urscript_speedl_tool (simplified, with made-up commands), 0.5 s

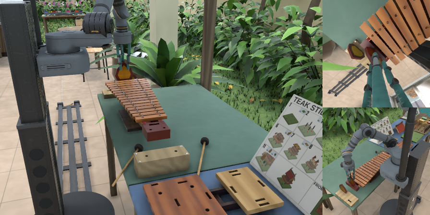R -215 413 1632, 0 100 1, 30 1 -95, 34. Base. Camera 614, 0 38 93, 100 0 0

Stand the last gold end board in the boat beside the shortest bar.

speedl(in_tool([0.000, 0.000, -0.059, 0.00, 0.00, 0.00]), a=5)
rq_move(188)
set_base([0.000, 0.000, 0.000])
